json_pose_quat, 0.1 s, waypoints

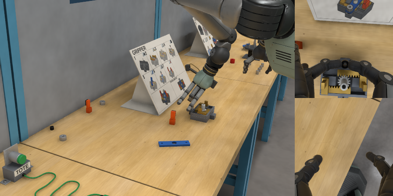R 502 -248 144, 35 -18 -92, -44 -90 0, 89, tips 0 -54 146, 23 103 129, 0 53 147, -23 102 129. L 479 137 65, 32 27 -91, 58 -82 -4, 9, tips 0 16 129, 23 -91 139, 0 -11 131, -23 -82 143. Base. Camera -632 969 619, 81 -45 -37, -47 -88 4
{"right": {"position": [0.502, -0.248, 0.144], "rotation": [0.047, 0.954, -0.223, 0.193], "gripper": 0.089, "thumb": [0.000, -0.054, 0.146], "index": [0.023, 0.103, 0.129], "middle": [0.000, 0.053, 0.147], "ring": [-0.023, 0.102, 0.129]}, "left": {"position": [0.479, 0.137, 0.065], "rotation": [0.085, -0.932, -0.291, -0.200], "gripper": 0.009, "thumb": [0.000, 0.016, 0.129], "index": [0.023, -0.091, 0.139], "middle": [0.000, -0.011, 0.131], "ring": [-0.023, -0.082, 0.143]}, "base": [0.000, 0.000, 0.000]}

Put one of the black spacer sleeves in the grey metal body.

{"right": {"position": [0.502, -0.249, 0.144], "rotation": [0.048, 0.956, -0.217, 0.191], "thumb": [0.000, -0.054, 0.145], "index": [0.023, 0.102, 0.129], "middle": [0.000, 0.052, 0.147], "ring": [-0.023, 0.103, 0.129]}, "left": {"position": [0.473, 0.131, 0.063], "gripper": 0.000, "thumb": [0.000, 0.013, 0.128], "middle": [0.000, -0.005, 0.128], "ring": [-0.023, -0.081, 0.143]}}
